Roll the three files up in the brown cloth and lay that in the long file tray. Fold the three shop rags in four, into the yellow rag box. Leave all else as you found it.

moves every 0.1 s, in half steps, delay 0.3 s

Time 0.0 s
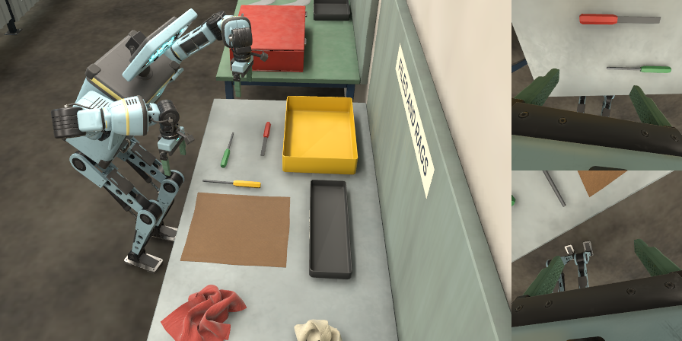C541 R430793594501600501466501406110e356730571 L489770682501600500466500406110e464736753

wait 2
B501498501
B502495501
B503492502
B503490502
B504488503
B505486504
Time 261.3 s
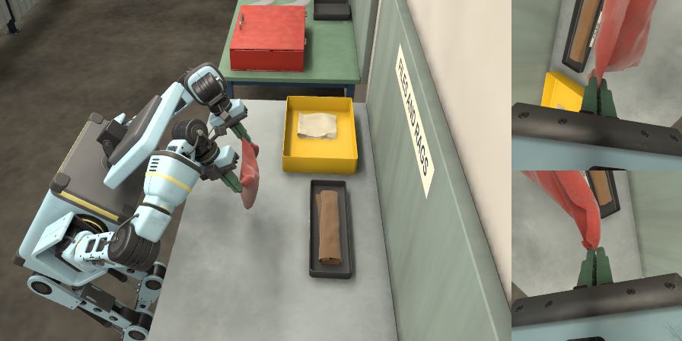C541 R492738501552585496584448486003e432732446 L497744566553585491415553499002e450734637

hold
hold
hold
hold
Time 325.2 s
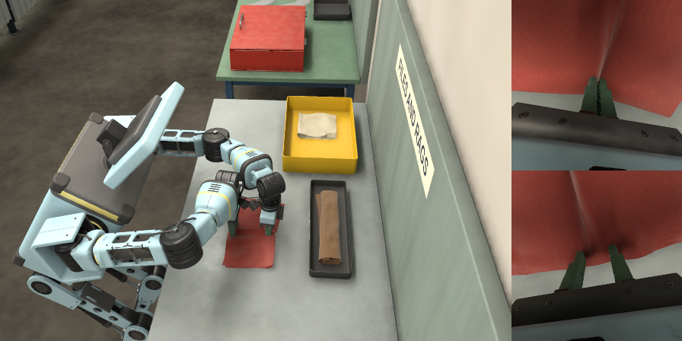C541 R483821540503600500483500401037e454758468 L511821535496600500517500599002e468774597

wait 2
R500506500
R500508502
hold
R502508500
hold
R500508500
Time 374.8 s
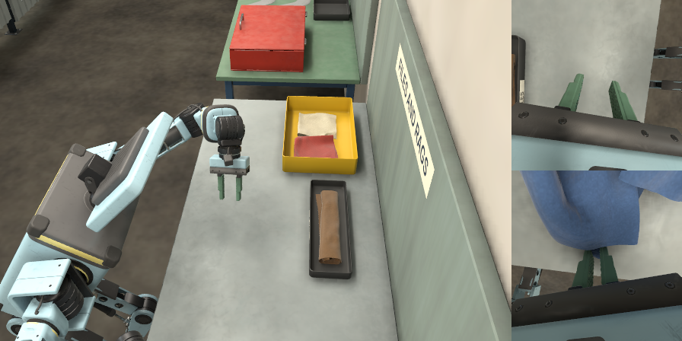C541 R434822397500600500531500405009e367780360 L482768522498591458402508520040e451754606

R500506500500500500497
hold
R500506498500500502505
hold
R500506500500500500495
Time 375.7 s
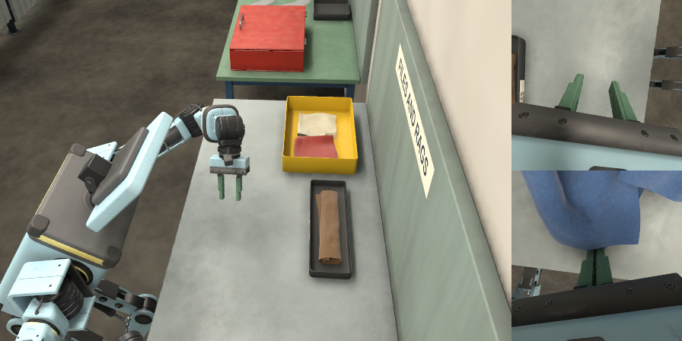C541 R434822397501600500531500405000e367780360 L482768522498591458402508520040e451754606

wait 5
R493506487e490510500 Le500498500
R488506474
R487506470
R488506472
R491506477
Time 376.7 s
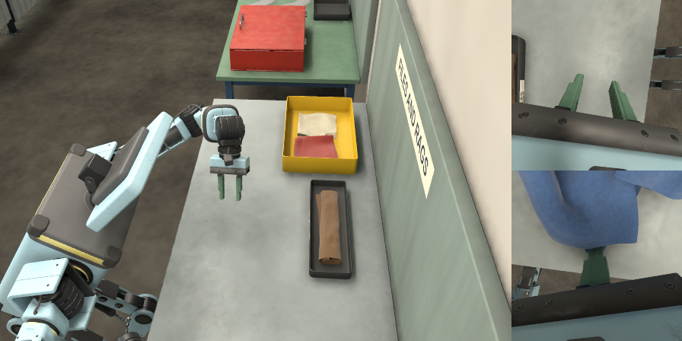C541 R433822395501600500531500405000e364781360 L483768522498591458402508520040e451754606

R492506481
R495504485
R496504491
R497498495
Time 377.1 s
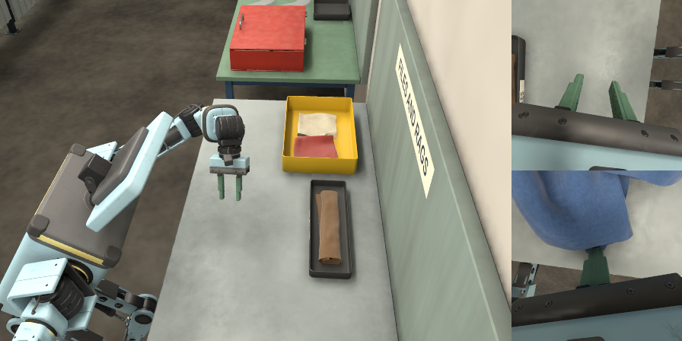C541 R431822390501600500531500405000e360782361 L482768522498591458402508520040e451754606

R500490498498500502511
R502482500498496502500
R502478500500492500523
R504474499500490500500
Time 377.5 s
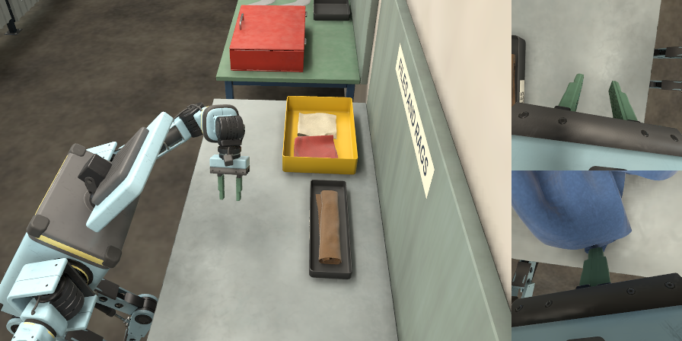C541 R430821389500600500531500405000e360782361 L483768522498591458402508520040e451754606

R508472498500490500511
R512468499500490500500
R510468500500490500500
R506480501
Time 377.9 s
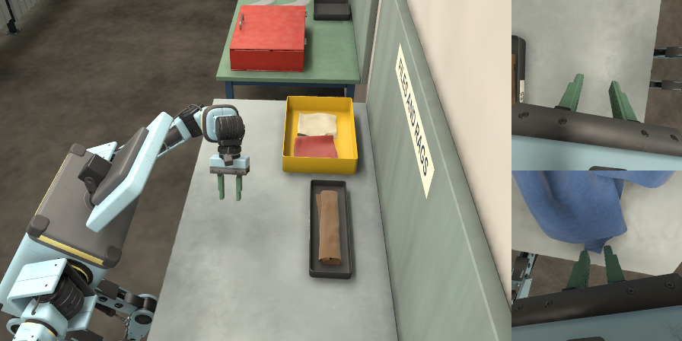C541 R431815388500600500538500407034e362781360 L482768522498591458402508520040e451754606

R502494500500498500500
hold
hold
R516506509500510500500
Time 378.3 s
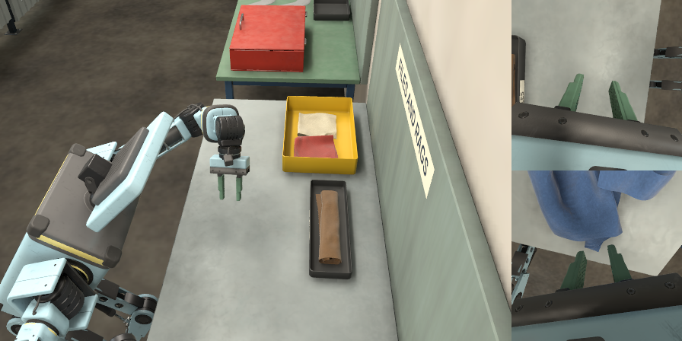C541 R432811388500600500542500409034e365780360 L483768522498591458402508520040e451754606

R531510518500520500503
R538512522500522500500
R535512519500520500500
R521508512500514500500
hold
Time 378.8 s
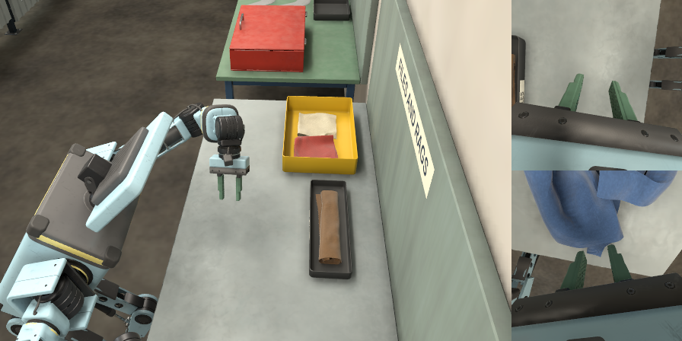C541 R437812391500600500533500406037e371778360 L483768522498591458402508520040e451754606

R500500500
hold
hold
hold
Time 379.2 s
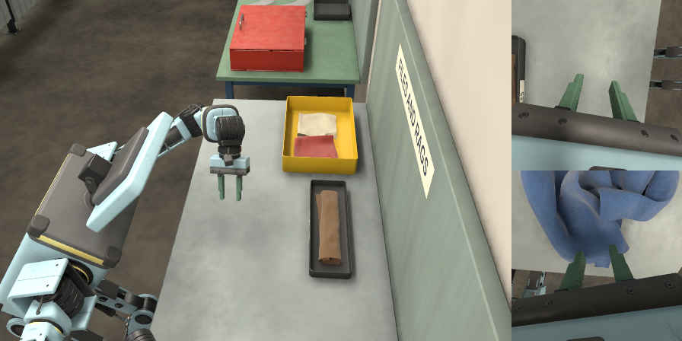C541 R441813393500600500525500403037e374778360 L483768522498591458402508520040e451754606

R504514501
R507528505
R507530505
R505524503
R502518502
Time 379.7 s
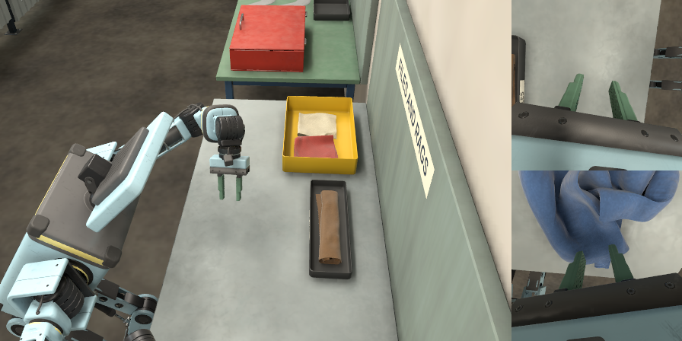C541 R441816393500600500526500403037e374778360 L482768522498591458402508520040e451754606

R500514500500500500497
R500510500
R500508500
R500506500
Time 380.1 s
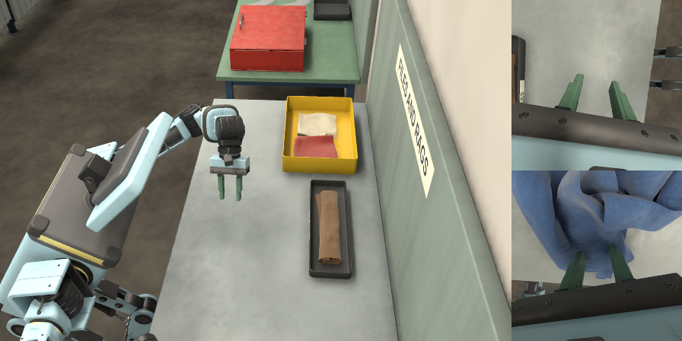C541 R442821394500600500526500403035e374778360 L483768522498591458402508520040e451754606

hold
hold
R500504500500500500495
hold
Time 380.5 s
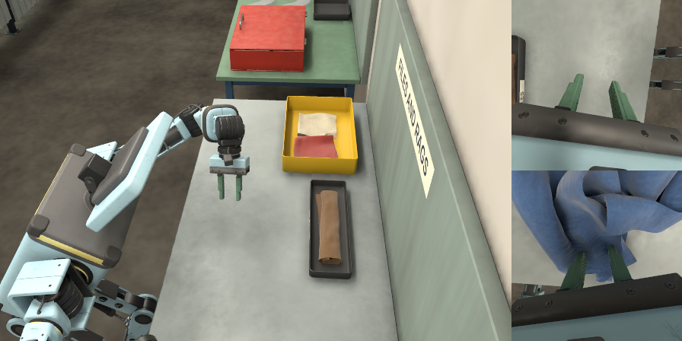C541 R442821394500600499526499403034e374778360 L482768522498591458402508520040e451754606

hold
R500504500502500502500
R500504500502500502494
hold
hold
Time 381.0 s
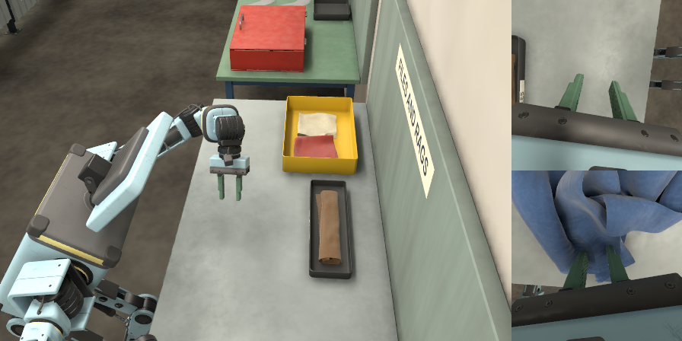C541 R442821394500600499526499403029e374778360 L482768522498591458402508520040e451754606

hold
R500504500500500500494
hold
hold
hold
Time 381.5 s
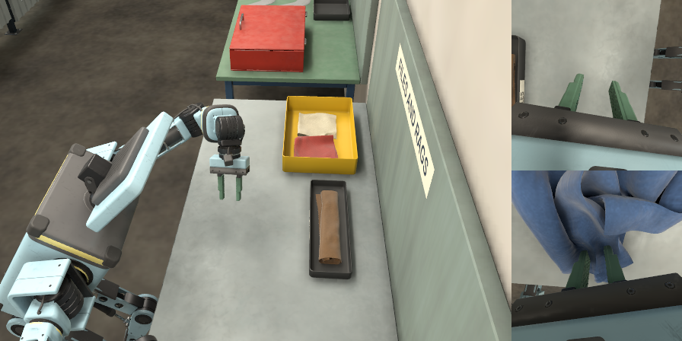C541 R442821394500600500526500403018e374778360 L482768522498591458402508520040e451754606

R498504500500500502493
hold
R500504500
R500504500502500500500
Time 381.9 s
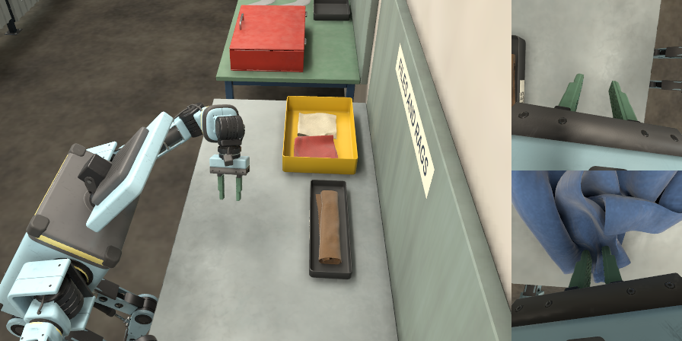C541 R442821394500600499526499403012e374778360 L482768522498591458402508520040e451754606

R500504500502500500496
hold
hold
hold
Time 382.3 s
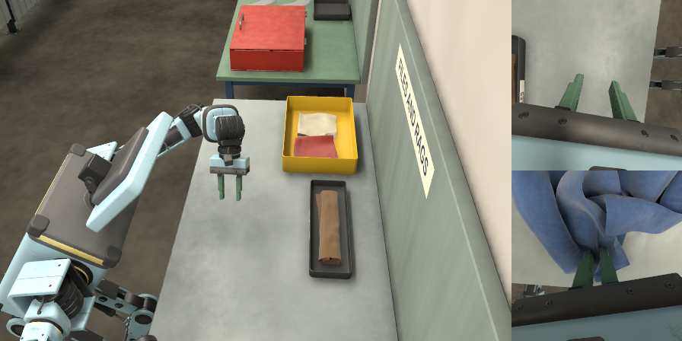C541 R442821394500600500526500403006e374778360 L482768522498591458402508520040e451754606

R500504500500500500495
hold
hold
hold
hold
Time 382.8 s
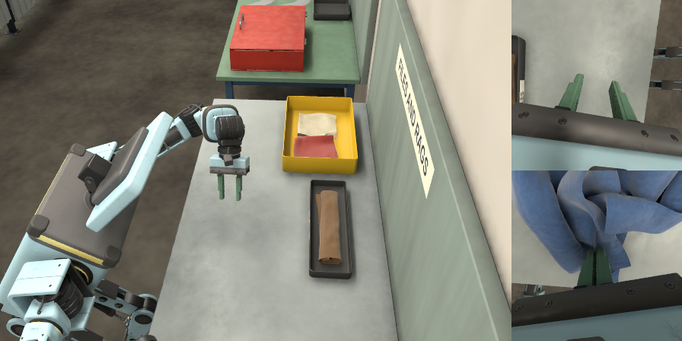C541 R442821394500600500526500403002e374778360 L482768522498591458402508520040e451754606

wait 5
R500476500500502498500
R502448502499506496500
R503434503499508496500
R503432505499508496500
R504430507499508496500
R506430509499508496500
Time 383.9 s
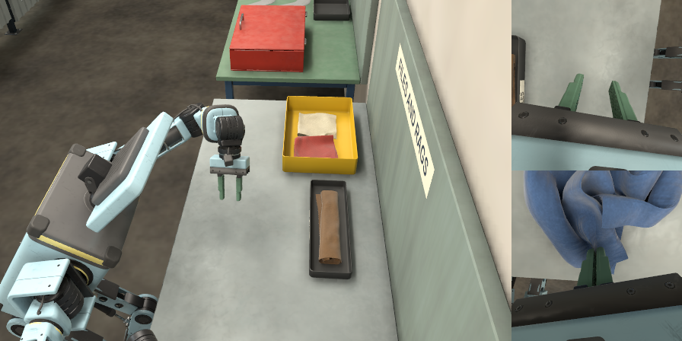C541 R443812394502600499522499402002e376777360 L483768522498591458402508520040e451754606

R511426514498516492500
R517424521497524488500e534470507
R525420529497528486500e543458511
R532416536497528486500
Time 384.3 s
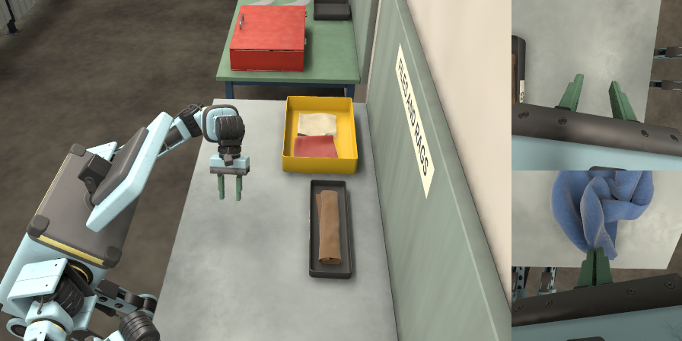C541 R444796396507600498514497401002e381774360 L483768522498591458402508520040e451754606

R537416539497528486500
R540418544499528484500e555440527
R539426545499528484500e548434532
R537430545499528486500e542440532
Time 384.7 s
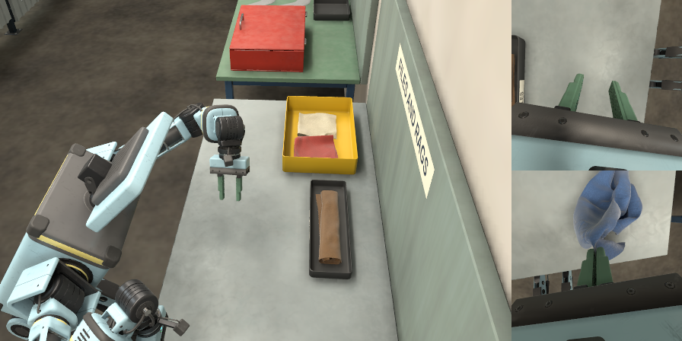C541 R451778404516599494492495400002e393764363 L483768522498591458402508520040e451754606

R536438543503530487500e538444535 L500500498492498502500
R534444542510532488500 L501500494486498503500
R532444544512530487500 L503500493485498505500
R532444544512530487500 L502500489483496506500
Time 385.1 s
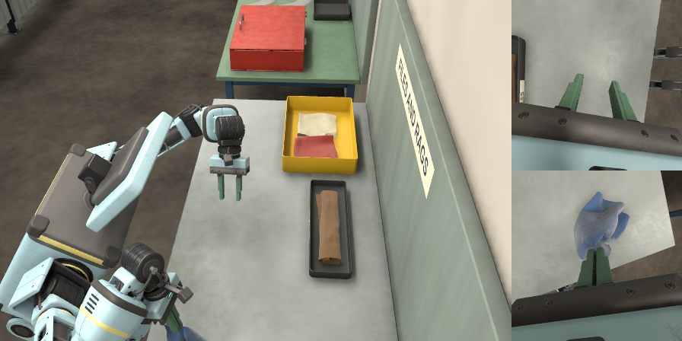C541 R459762414524596489469497405002e403750371 L482768522498590456402508520040e451755607

R532448544512532487500 L501502487482496504500
R533450546512532487500 L503502487484496503500
R535450546512530487500 L505502485485496505500
R535450546511530485500 L504504483483498506500
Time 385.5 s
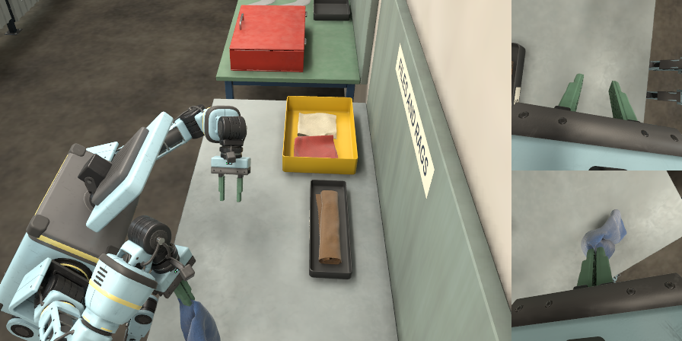C541 R466750423530595491448509415002e410741378 L483769520496583445402506516040e451759610

R535454546511530485500 L504506483482498504500
R533456548512532487500 L506506480484496503500
R533460548512532487500 L505506478485496505500
R533462548512530487500 L505506476483498506500
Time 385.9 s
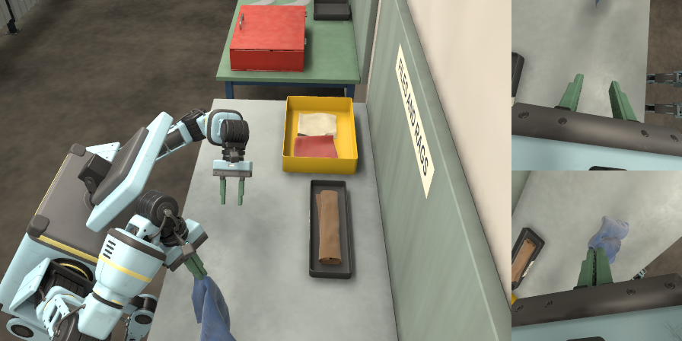C541 R474739434537592491431521431002e416733388 L484769516494576435401504514040e451763611

R533466548512530487500 L507508476482498504500
R535468550512530487500e524480552 L507508476484496503500
R535472550511530485500e526484554 L507506476485496505500
R531476546512530487500e521486551 L507506476485496505500
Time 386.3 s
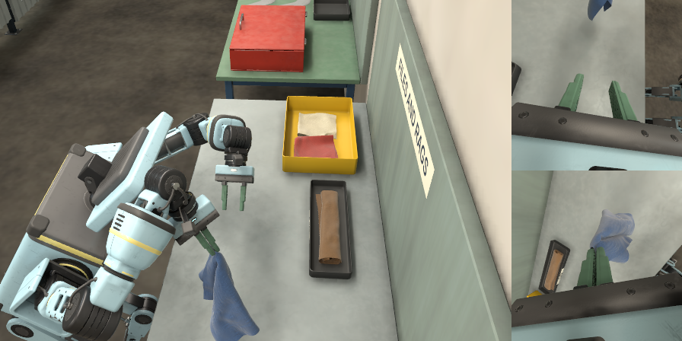C541 R482731444543590489419533452002e421726399 L485771511493567426401502511040e452769611

R519486529507518492500 L505504485490498502500
hold
R500500500
hold
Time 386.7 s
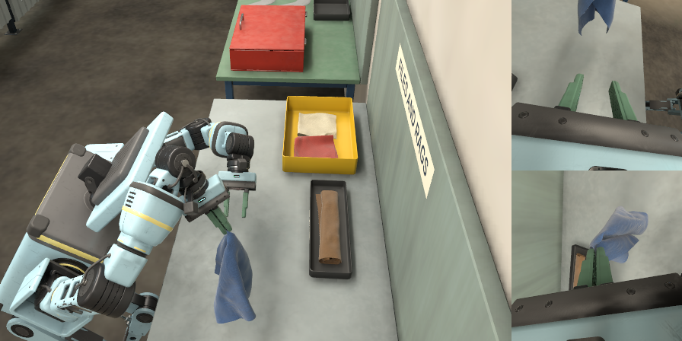C541 R488726453548587487414543471002e425723410 L486772506493559420400500509040e453773610

hold
B500501500
B500506499
B500513499
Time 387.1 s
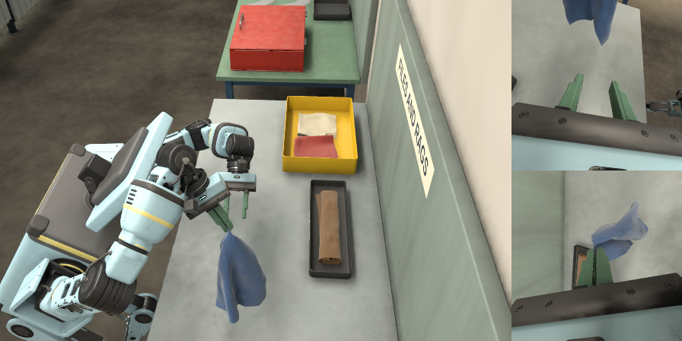C541 R488726454548587487415543471002e425723410 L486772506493559420400500509040e453773610

B500519498
L501500506498500500500 B500524498
B500528497
R500500500 B500531497
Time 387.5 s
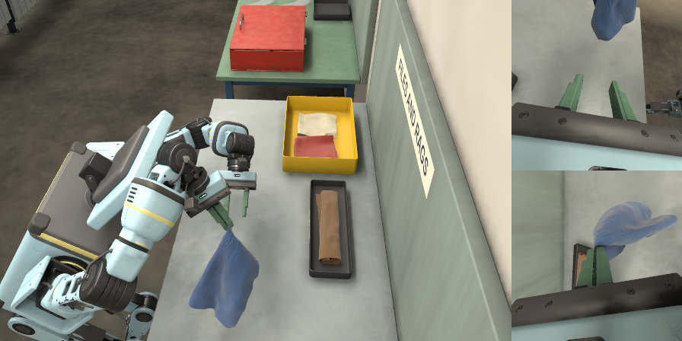C541 R488726458548587487414543471002e425723414 L487772511493559420400500509040e454773615

L500500500 B500534496
B500534496
B500534496
B500532497
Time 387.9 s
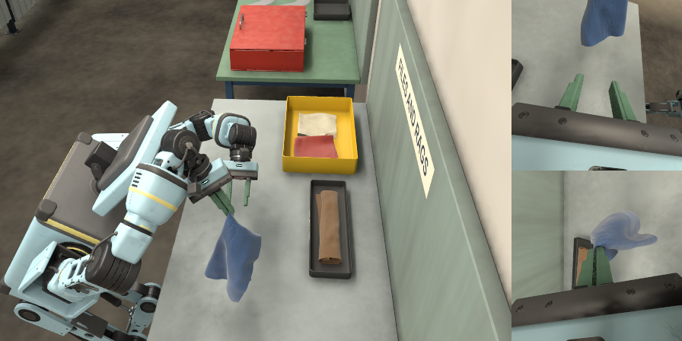C541 R488726470548587486414543472002e425723427 L488772523492559419400500510040e456773627

B500529497
B500525498
B500521498
B500515498
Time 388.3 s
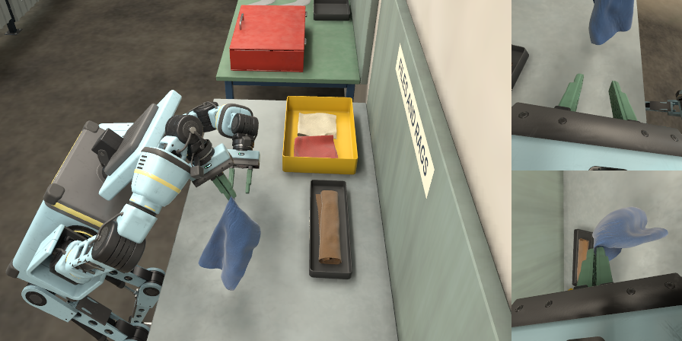C541 R489726483548587485414543473002e425723441 L489772536491559419401500511040e458773641

B500509499
hold
R499500496502500500500
hold
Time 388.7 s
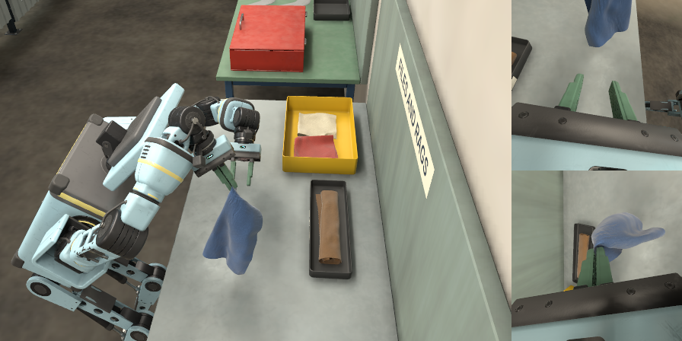C541 R489726490548587485414543473002e425723448 L489772543491558419401500512040e459773647

hold
hold
hold
hold
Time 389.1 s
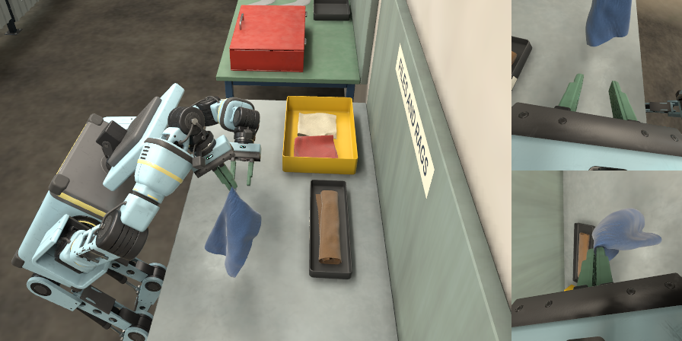C541 R489726489548587486414543473002e425723447 L489772542491559420401500511040e459773647

hold
hold
hold
hold
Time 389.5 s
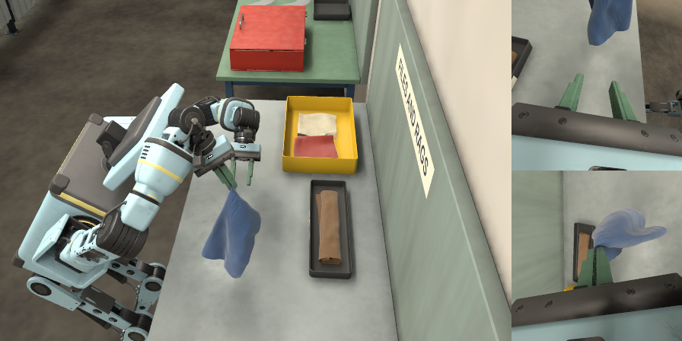C541 R489726489548587486414543473002e425723447 L489772542491559420401500511040e459773647

hold
hold
hold
hold
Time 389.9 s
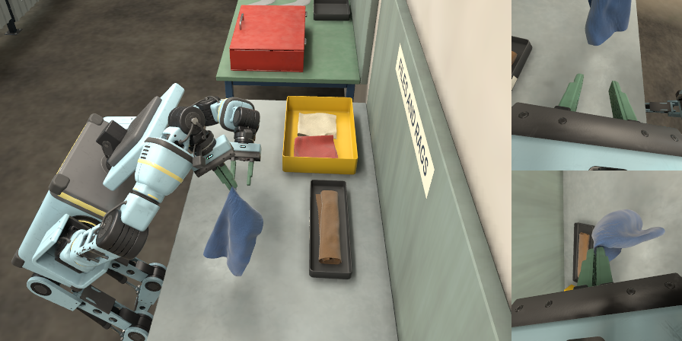C541 R489726489548587486414543473002e425723447 L489772542491559420401500511040e459773647

hold
hold
hold
hold
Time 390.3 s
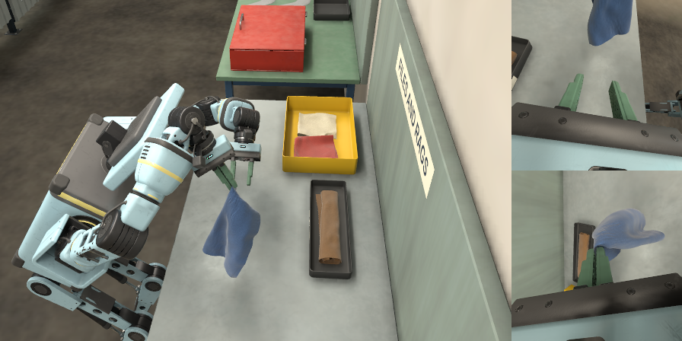C541 R489726489548587486414543473002e425723447 L489772542491559420401500511040e459773647

hold
hold
hold
hold
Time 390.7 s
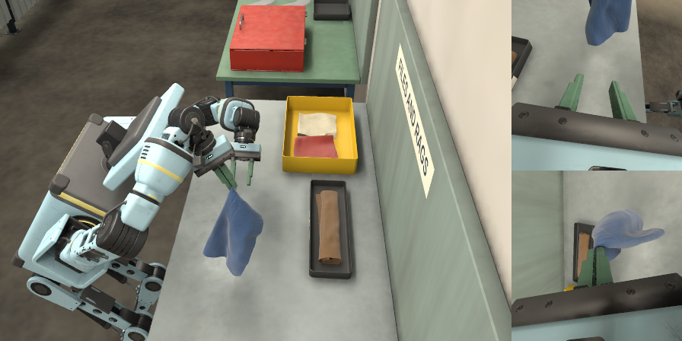C541 R489726489548587486414543473002e425723447 L489772542491559420401500511040e459773647

hold
hold
hold
hold
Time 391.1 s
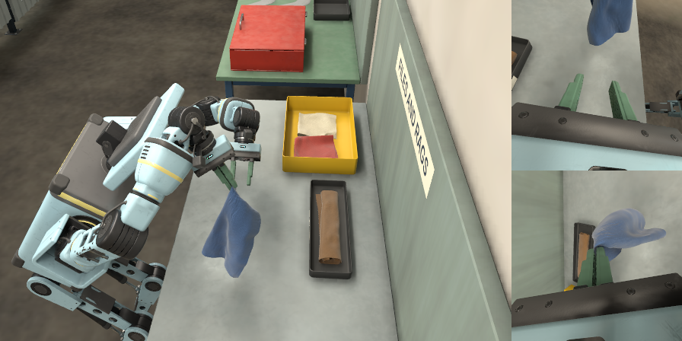C541 R489726489548587486414543473002e425723447 L489772542491559420401500511040e459773647

hold
hold
hold
hold
